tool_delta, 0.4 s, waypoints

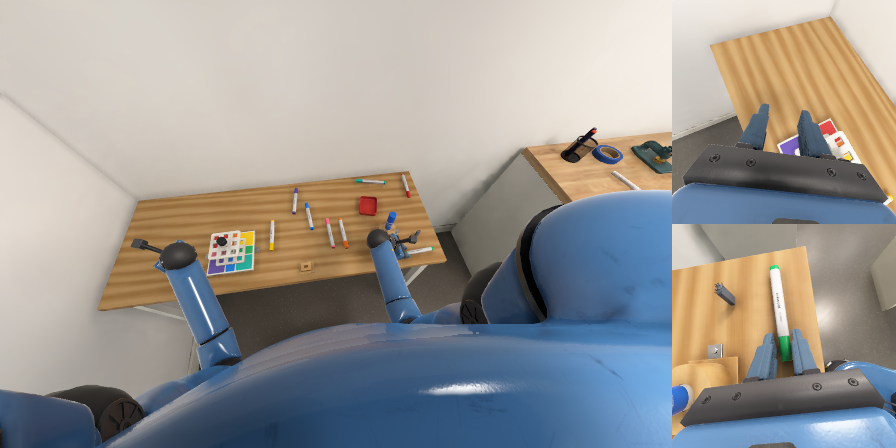R 284 851 375, 63 77 13, 20 0 -98, 25. L -538 684 285, -64 71 29, 42 0 91, 42. Base. Camera 872, 0 86 52, 100 0 0

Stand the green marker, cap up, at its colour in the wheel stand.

R502500496500500500476 L500500500
